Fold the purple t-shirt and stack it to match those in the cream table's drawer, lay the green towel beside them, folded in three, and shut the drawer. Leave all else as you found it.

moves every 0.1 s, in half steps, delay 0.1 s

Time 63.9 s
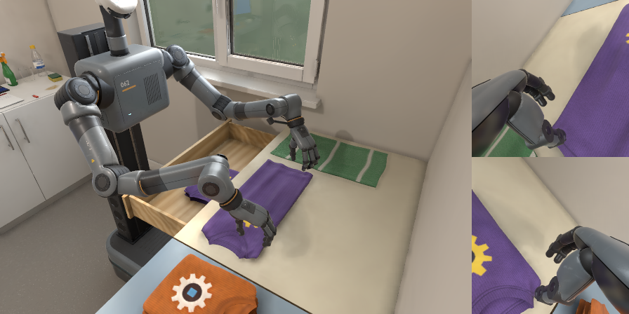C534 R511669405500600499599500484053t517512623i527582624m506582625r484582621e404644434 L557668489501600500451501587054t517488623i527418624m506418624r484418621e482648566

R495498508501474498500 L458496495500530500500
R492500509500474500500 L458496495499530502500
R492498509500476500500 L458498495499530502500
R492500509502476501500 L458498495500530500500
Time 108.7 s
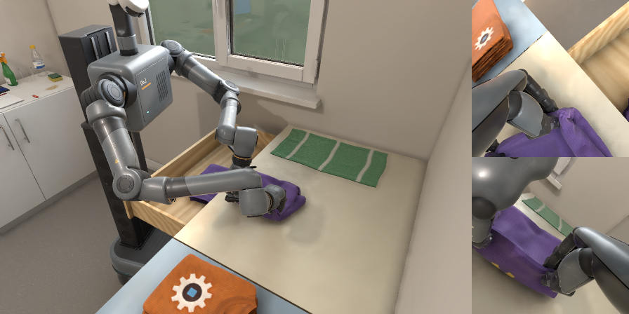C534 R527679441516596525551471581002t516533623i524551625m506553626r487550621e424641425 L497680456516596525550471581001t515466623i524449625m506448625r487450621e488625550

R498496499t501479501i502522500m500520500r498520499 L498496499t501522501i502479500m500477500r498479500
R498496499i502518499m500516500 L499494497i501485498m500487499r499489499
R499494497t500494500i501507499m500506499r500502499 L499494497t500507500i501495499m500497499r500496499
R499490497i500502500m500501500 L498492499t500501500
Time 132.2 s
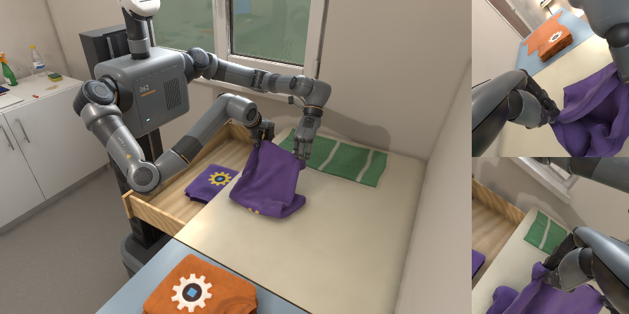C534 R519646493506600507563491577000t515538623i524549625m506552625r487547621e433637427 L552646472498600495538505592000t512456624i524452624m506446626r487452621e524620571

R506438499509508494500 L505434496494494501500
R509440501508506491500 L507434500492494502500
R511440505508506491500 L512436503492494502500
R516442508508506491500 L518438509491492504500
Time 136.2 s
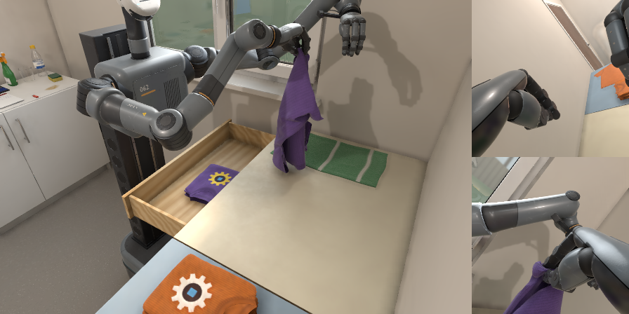C534 R550571515554576536564436543000t514538623i524550625m506552625r487547621e456600433 L584567494495585448508553585000t512450621i523458621m506443627r487448621e529593571

Lt502505502i501491504m500505498
Lt502504501
hold
Lt502504501
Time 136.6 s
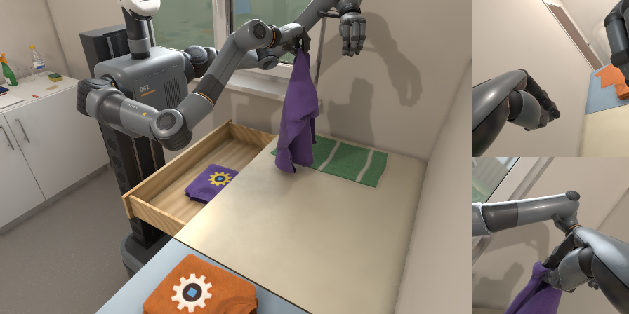C534 R550571515554576536564436543000t514538623i524550625m506552625r487547621e456600433 L584567494495585448508553585000t512452621i523456622m506443627r487448621e529593571

Lt501503501
Lt501503500
Lm500504498
Lt501503500
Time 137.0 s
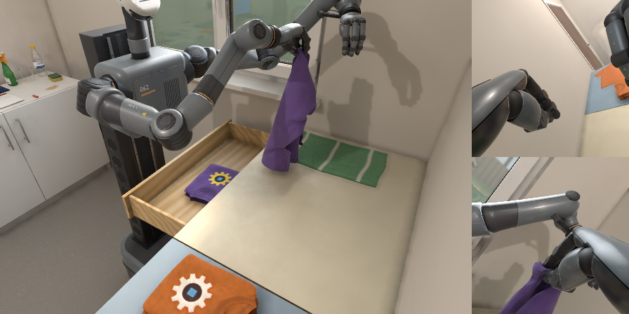C534 R550571515554576536564436543000t514538623i524550625m506552625r487547621e456600433 L584567494495585448508553585000t512452620i523457622m506443627r487448621e529593571

Lt500502501
Lt500502501
hold
Lt500502500m500503499
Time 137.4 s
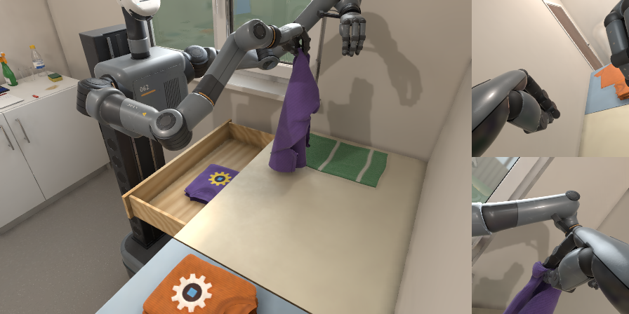C534 R550571515554576536564436543000t514538623i524550625m506552625r487547621e456600433 L584567494495585448508553585000t511453620i523456623m506444627r487448621e529593571

hold
hold
Lt499502500i501493502
hold
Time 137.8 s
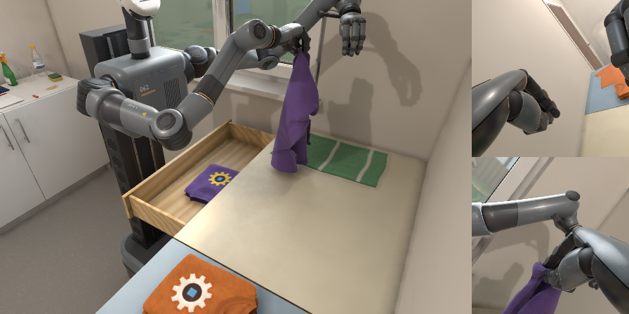C534 R550571515554576536564436543000t514538623i524550625m506552625r487547621e456600433 L584567494495585448508553585000t511454620i523455623m506444627r487448621e529593571

hold
hold
hold
Li500501500
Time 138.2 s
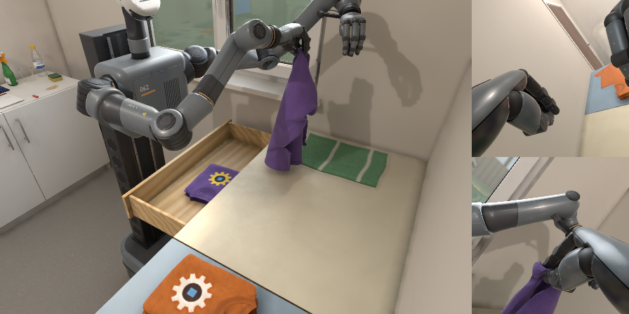C534 R550571515554576536564436543000t514538623i524550625m506552625r487547621e456600433 L584567494495585448508553585000t511456620i524448625m506445627r487448621e529593571

hold
hold
Li500501500
Li500501499
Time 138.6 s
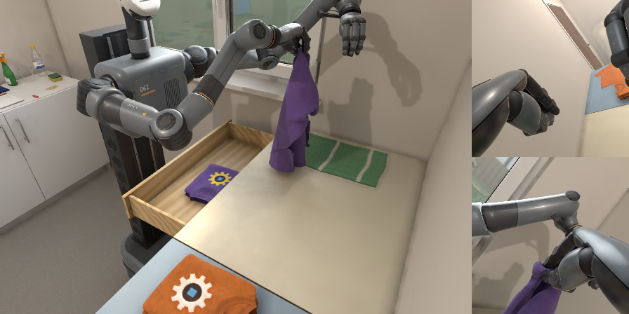C534 R550571515554576536564436543000t514538623i524550625m506552625r487547621e456600433 L584567494495585448508553585000t511456620i524449625m506445626r487448621e529593571

hold
Li500501499
Li500501500
hold
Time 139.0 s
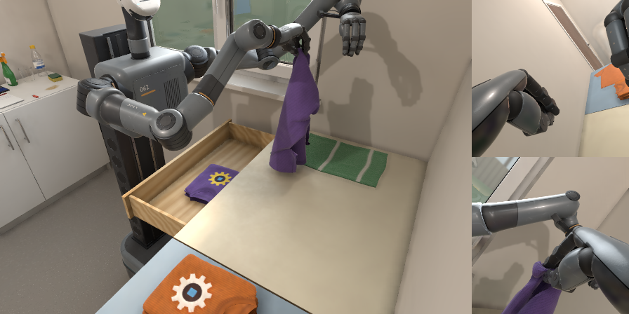C534 R550571515554576536564436543000t514538623i524550625m506552625r487547621e456600433 L584567494495585448508553585000t511456620i524450624m506445626r487448621e529593571

hold
hold
hold
Li500501499
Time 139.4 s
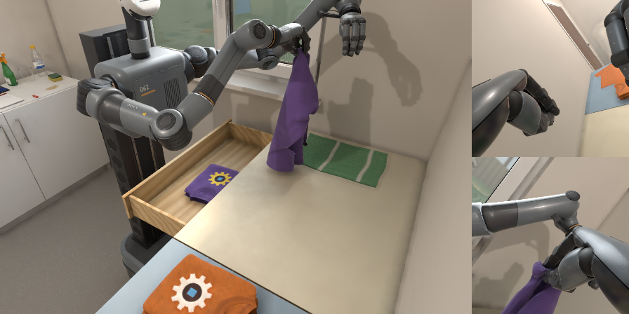C534 R550571515554576536564436543000t514538623i524550625m506552625r487547621e456600433 L584567494495585448508553585000t511456620i524450625m506445626r487448621e529593571

Li500502499
hold
hold
hold
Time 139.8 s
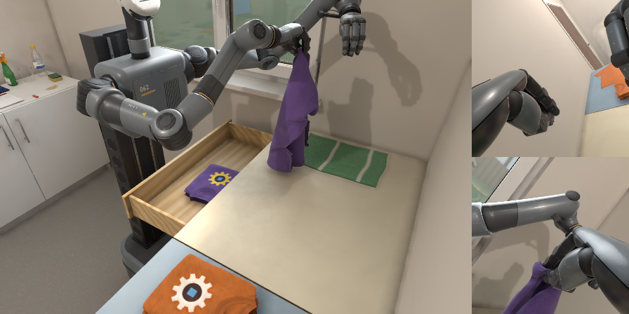C534 R550571515554576536564436543000t514538623i524550625m506552625r487547621e456600433 L584567494495585448508553585000t511456620i524451624m506445626r487448621e529593571

hold
hold
hold
hold
